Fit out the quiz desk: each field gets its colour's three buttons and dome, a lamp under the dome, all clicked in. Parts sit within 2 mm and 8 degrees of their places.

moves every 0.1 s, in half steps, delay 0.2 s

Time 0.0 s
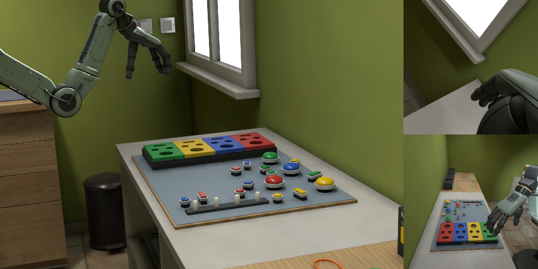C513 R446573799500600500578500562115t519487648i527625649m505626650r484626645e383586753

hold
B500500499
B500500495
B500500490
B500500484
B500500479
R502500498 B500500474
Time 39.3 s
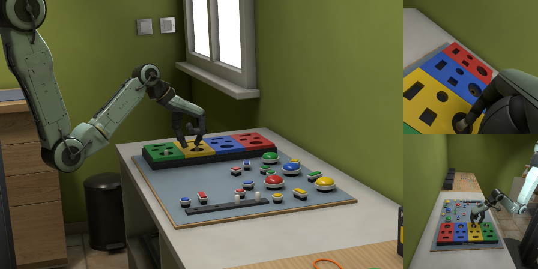C513 R483622741503600502597496525010t520534649i521575649m508552590r486548579e396611682

R498486501i499506502
Ri499500500
Ri500496499
hold
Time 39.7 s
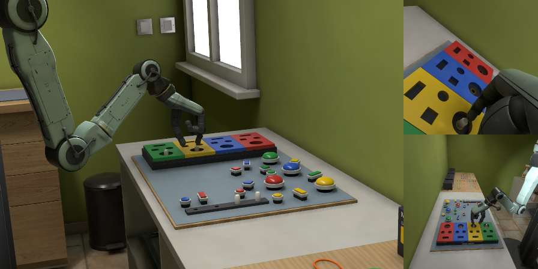C513 R482620741500600500597500525015t520534649i520583652m508552590r486548579e398610684

hold
R503490490t500497500i500501499
R507482475t500494500i499505499
R517484447t500491500i499509500
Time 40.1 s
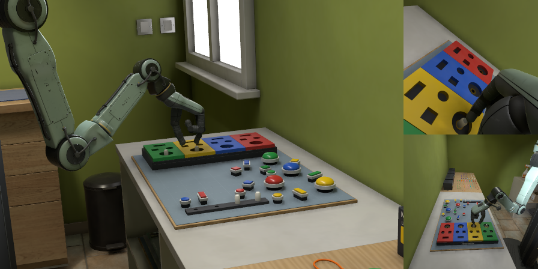C513 R482620740500600499597500525013t520534649i520579651m508552590r486548579e398610684

R525492418t500493500
R530498400
R532500395
R532500395
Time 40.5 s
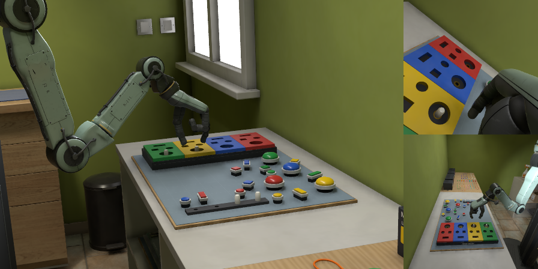C513 R486617727500600500597500525026t519525649i520587650m508552590r486548579e399610681

R532500395
R532500395
R532500395501500498500
R532500395
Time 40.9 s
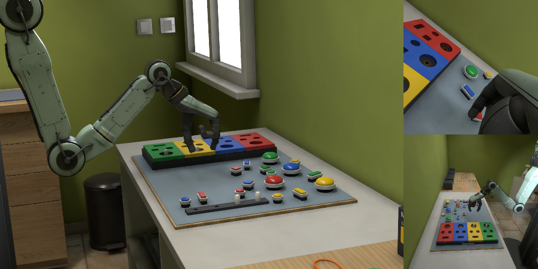C513 R493617703500600500597500525027t519524649i520588650m508552590r486548579e398611675

R532500395
R532500393
R532500395
R532502395
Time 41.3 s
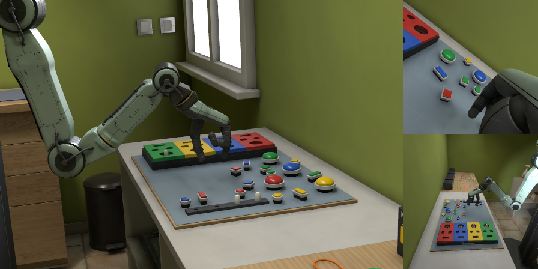C513 R501617680501600501597499526027t519524649i520588650m508552590r486548579e402610670

R532500395
R532500395
R531502397
R528506406
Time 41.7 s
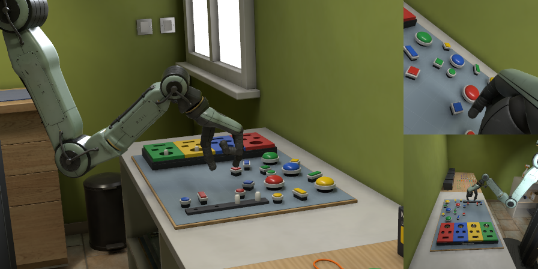C513 R508617656500600501597499525027t519524649i520588650m508552590r486548579e409608663

R524512424
R513518452
R506518479
R502512494
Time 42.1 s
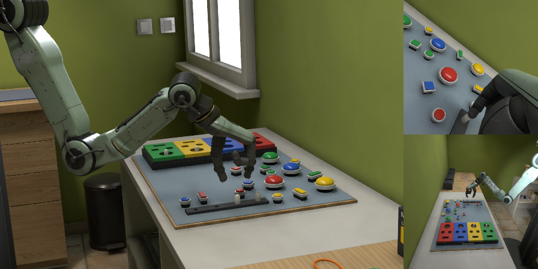C513 R513619637500600501597499525027t519524649i520588650m508552590r486548579e416605654

hold
hold
hold
R500510500501500498500t500505500i500495500
R500518500t500506500i500494500
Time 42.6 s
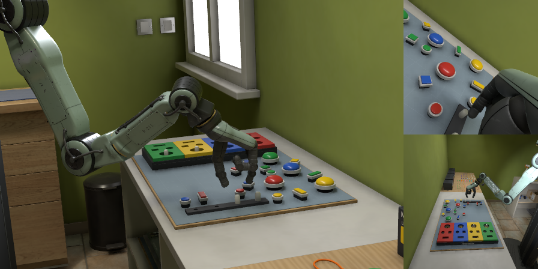C513 R514621636501600501597499525027t519524649i520588650m508552590r486548579e416605654

R500526500t500506500i500493500
R500528500t500505500i501493500
R499528502t500504500i501493500
R499524502499502498500t500504500i501493500
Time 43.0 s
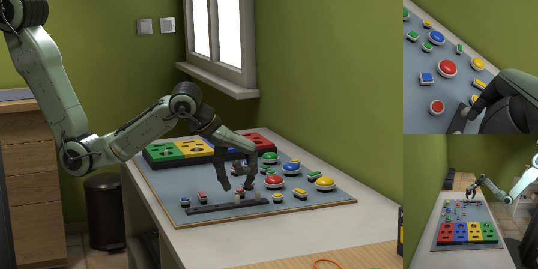C513 R514624636501600501597499525019t520530649i520582650m508552590r486548579e415605654

R500518500t500504500i501493500
R500512500500500500500t500504500i501494500
Rt500504500i501494500
Rt500505500i501494500
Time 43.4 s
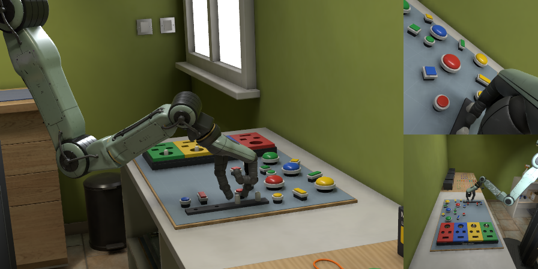C513 R514630636502600500597498525009t520535649i521574651m508552590r486548579e412606656

Rt499505500i500494500
Rt500502499i500496498
Rt501507498i501492497m500500498r500501499
Rt502512496i502488495m500500496r501500496
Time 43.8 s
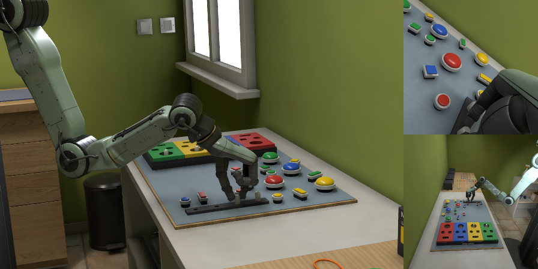C513 R514630636502600501597498525003t520539649i522568651m508552590r486548579e412606656

Rt502514496i502488496
Rt501514496i502487496m500500496r500500496
R500498500m500500496r500500497
R500486500m500500496r500500497
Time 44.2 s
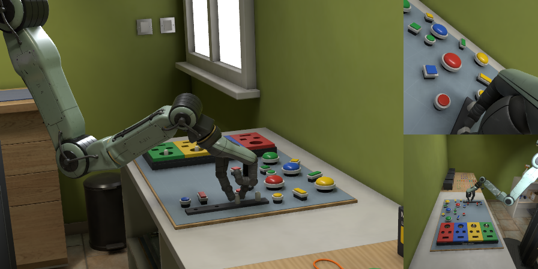C513 R514630636502600501597498525001t520539649i522566650m508552586r487548576e412606656

R499470502t502514496m500500496r500501497
R500450516
R500440537m500500496r500501497
R500450568
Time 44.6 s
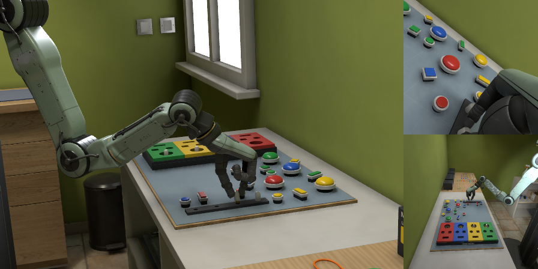C513 R514627636502600501597498525001t519539649i522566651m508552581r487549572e413606655

R498470597m500501497r500501498
R498486610
R498496612r500502499
R498500610
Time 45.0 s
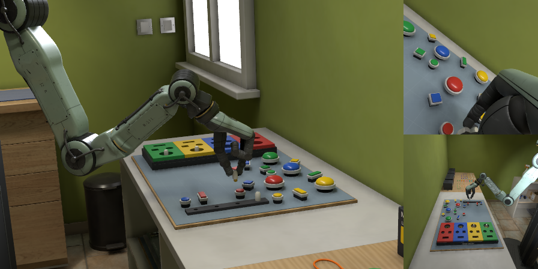C513 R514617650502600500597498525002t519539649i522566651m508553577r487550569e415606659

R498500610
R498500610
R498500612
R498500612
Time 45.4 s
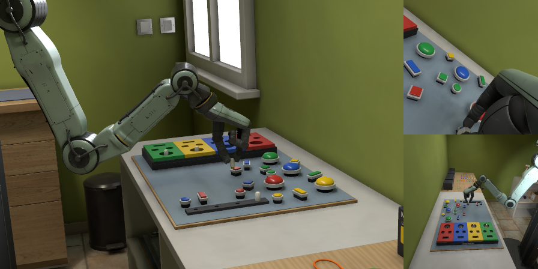C513 R513616675502600500597498525002t519539649i522566651m508554576r487552568e413607668

R498500610
R498500610
R498500610
R498500610
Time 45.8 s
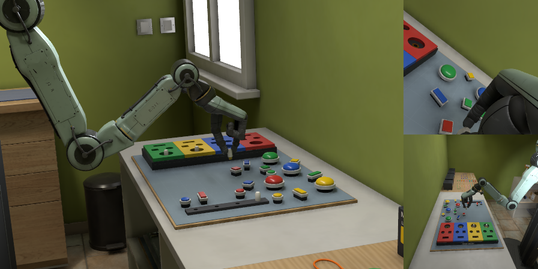C513 R513616699502600500597498525002t519539649i522566651m508554576r487552568e413607675

R498500610
R498498610
R499500608
R500502598
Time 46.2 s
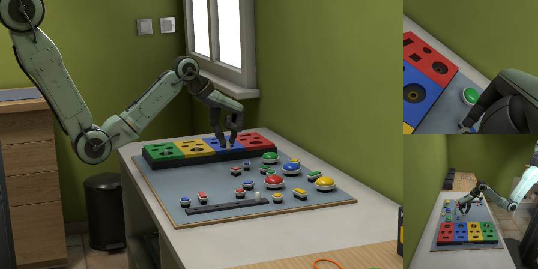C513 R512616724502600500597498525002t519539649i522566651m508554576r487552568e416605684

R498506581
R498512553
R499516527
R500512508
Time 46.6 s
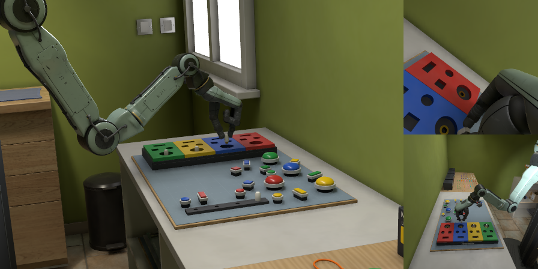C513 R512617745502600500597499525002t519539649i522566651m508554576r487552568e419602694

hold
hold
R501506498
R502512499501500502500t503514496
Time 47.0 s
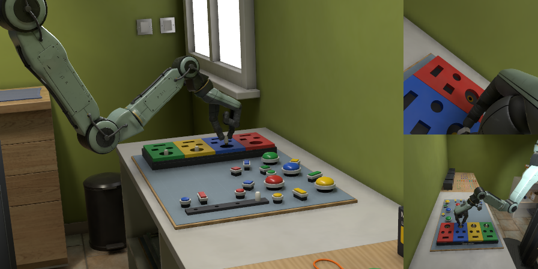C513 R512619749502600500597498525002t519539649i522566651m508554576r487552568e419602695

R502514499
R502514501
R500512500
R498508499
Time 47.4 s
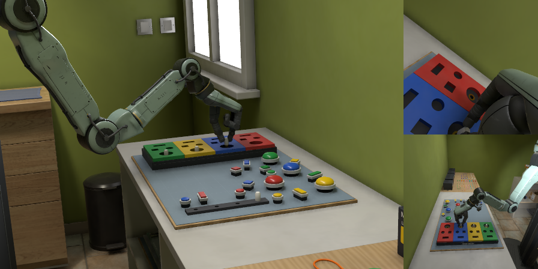C513 R512622749501600501597499525002t520539649i522566651m508554576r487552568e418602694

R500506500
R500504500
R500502500
hold
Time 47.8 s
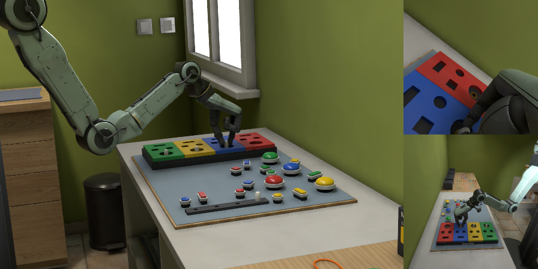C513 R512624749501600501597499525002t520539649i522566651m508554576r487552568e418602694

hold
Rt501507498i501494498
Rt500499500i500499500
Ri500501500
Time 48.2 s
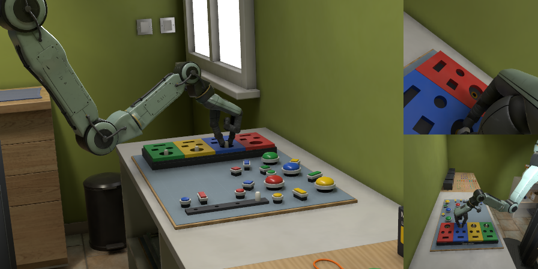C513 R512624749501600501597499525002t520539649i522566651m508554576r487552568e418602694

hold
Rt501500500i500501500
Rt500499500i500501500
Rt500495500i499505500m500500501r500500501
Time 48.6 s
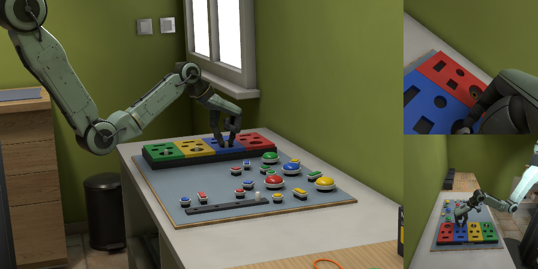C513 R512624749501600501597499525005t519537649i522568651m508554576r487552568e418602694

Rt500492500i499512499m500499506r500498505
Rt500495499i499510499m500499505r500497508
Rt500499500i499505500m500499509r500497508
Rt500502500r500499506
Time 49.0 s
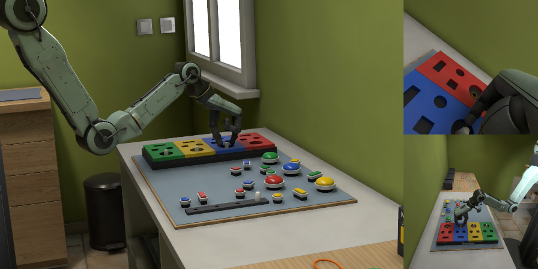C513 R512624749501600501597499525014t520531649i521576650m508553580r487550571e418602694

Rt500503500m500500506
Rt500503500r500500502
hold
hold
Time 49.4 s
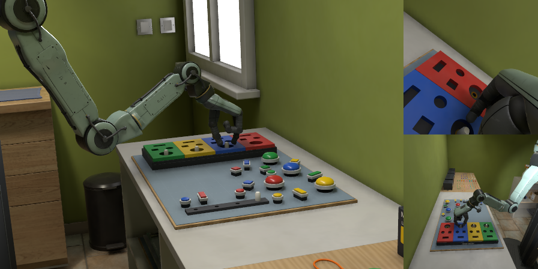C513 R512624749501600501597499525014t520533649i520579651m508552588r487549579e418602694

hold
hold
Rm500500501
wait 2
R500490500
R498482499
R488480497
R477486492
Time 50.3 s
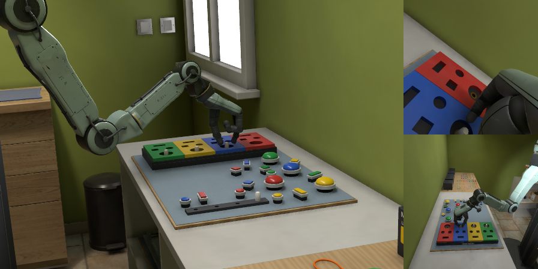C513 R512623749501600501597499525012t520534649i520578650m508552590r487548579e418602694

R474494491498500501500
R475500493
R485506496
R497514497
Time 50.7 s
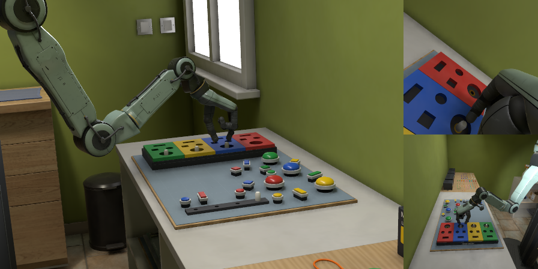C513 R508620747500600500597499525012t520534649i520578650m508552590r487548579e416603693

R502520499
R501530496
R502538494i500502500
R500544494
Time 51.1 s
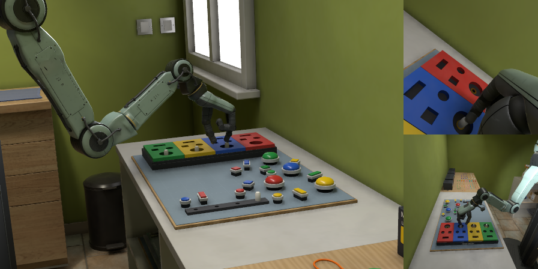C513 R507622747502600501597498525011t520534649i521576650m508552590r487548579e414604693

R497544495i499505501
R495540495i499507502
R495526496
R494512498i499508503
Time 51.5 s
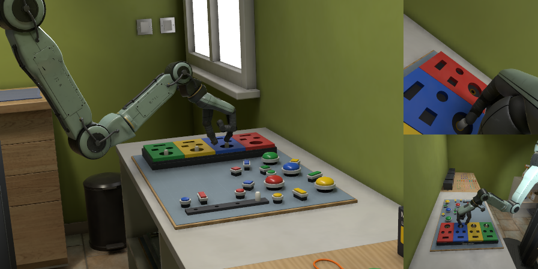C513 R508622747504600502597496525010t520534649i521574648m508552590r487548579e413604692

R494498500i498508503
R496488501
R500488500
Ri500497499
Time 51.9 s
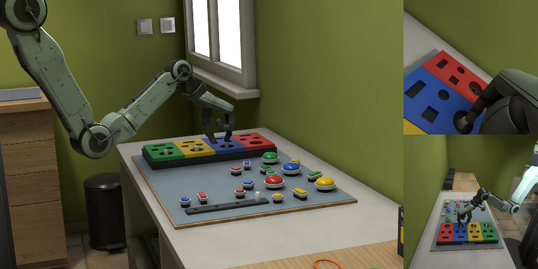C513 R506621747501600501597499525014t520534649i520581651m508552590r487548579e414604692

Ri501496499
R500500500
R501498498t500499500
R503490490t500495500i499504499
R505484476t500492500i499507499
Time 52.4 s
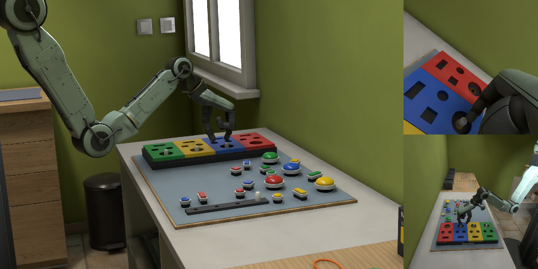C513 R506620747500600500597500525013t520534649i521579651m508552590r487548579e415604693

R509486446t500492500i499508500
R515492417
R520496400
R520500393
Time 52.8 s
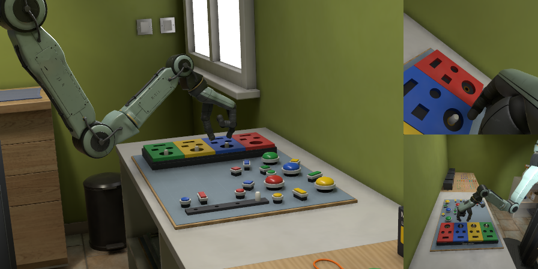C513 R507617741500600500597500525023t520527649i520585650m508552590r487548579e415604691

R520500391t500499500
R520500391
R520500391
R520500391
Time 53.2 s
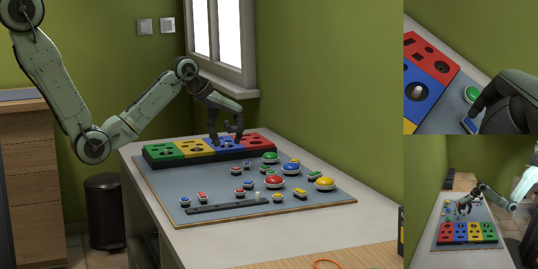C513 R512617718500600501597500525026t519525649i520587650m508552590r487548579e415606682

R522502392
R522502392
R520500391501500498500
R520498393
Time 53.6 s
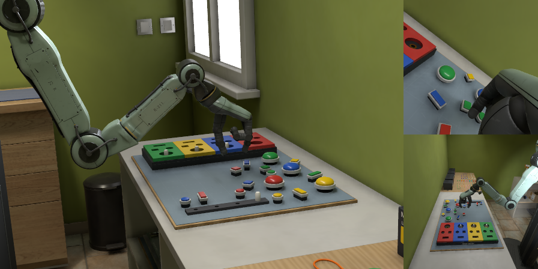C513 R516617694500600501597500525027t519524649i520587650m508552590r487548579e416606674

R520500393498500499500
R520500391
R522500392
R521502396
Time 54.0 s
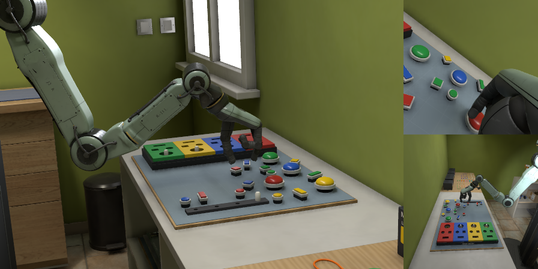C513 R521617670501600501597499525027t519524649i520587650m508552590r487548579e419605665

R518506405
R514512421
R508516450
R505518476
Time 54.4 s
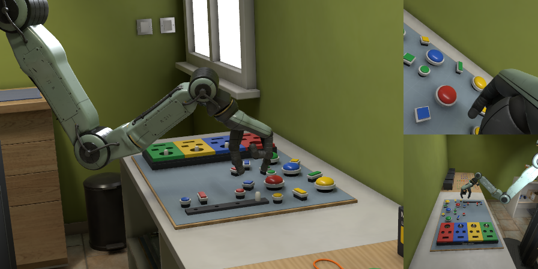C513 R525618647501600501597499525027t519524649i520587650m508552590r487548579e424601656

R502512492
hold
hold
hold
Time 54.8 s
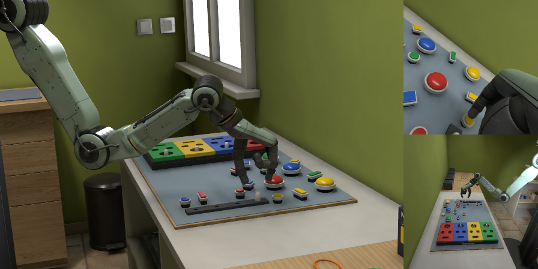C513 R527621639501600501597499525027t519524649i520587650m508552590r487548579e425601653

R500508500t500504500i500496500
R502518501t500505500i500494500
R502526501501500498500t500505500i500494500
R502530501t500504500i501494500
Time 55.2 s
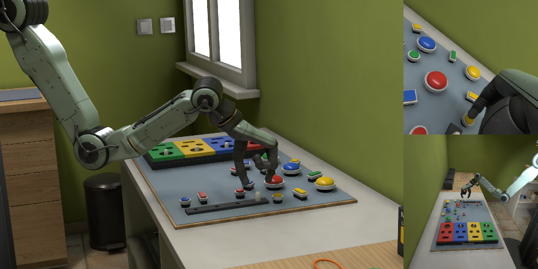C513 R527622639501600500597499525024t520526649i520585650m508552590r487548579e425601654

R500528500t500504500i501494500
R500522500t500504500i501494500
R500518500t500504500i501494500
R500512500t500505500i501494500
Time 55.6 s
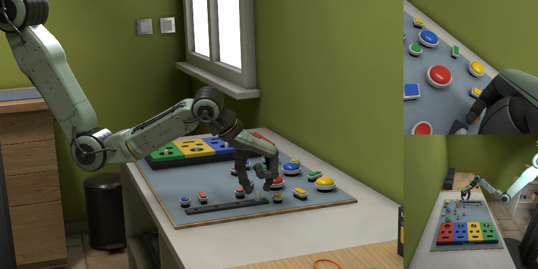C513 R527628639502600500597498525014t520532649i521578650m508552590r487548579e423602654

R500506500t499505500i500494500
Rt500505500i500494500
Rt500505500i500494500
Rt500505500i501495500
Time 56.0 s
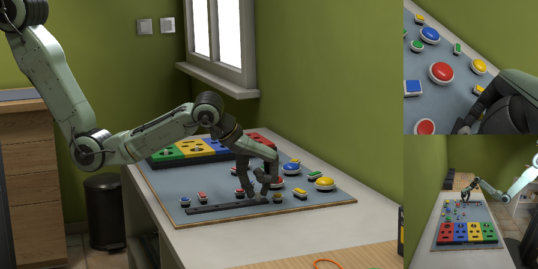C513 R527631639502600500597498525005t519537649i521570651m508552590r487548579e422602655

Rt500504499i501494498m500500499
Rt501509497i502490496m500500497r500500497
Rt501513495i502487494m500500496r500500496
Ri502488495m500500496
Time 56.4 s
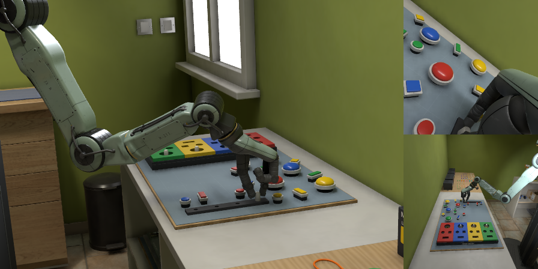C513 R527630639502600500597498525002t519539649i522567651m508552589r487548579e422602655

R500498500t502514496i502487496m500500496r500500497
R500486500m500500496r500500497
R499472502m500500496r500500497
R501454513m500500496r500501497
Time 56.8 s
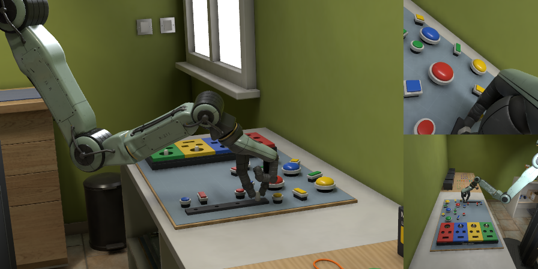C513 R527630639502600500597498525001t519540648i522567650m508552584r487548575e422602655

R502444530m500500496r500501497
R506450560
R507466585t502514496m500501497r500501497
R507482600
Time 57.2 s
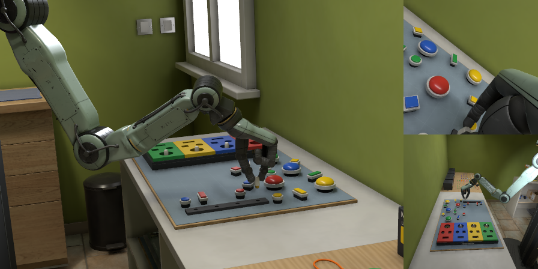C513 R527620644502600500597498525001t519539649i522567651m508552578r487549571e424601655

R508494604
R508498604m500501499r499502499
R508500604
R508500604
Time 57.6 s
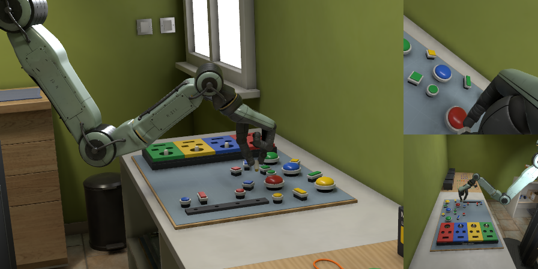C513 R529616666502600500597498525002t519539648i522567651m508553576r487550568e426602663

R508500604
R508500604
R509500602
R509500602
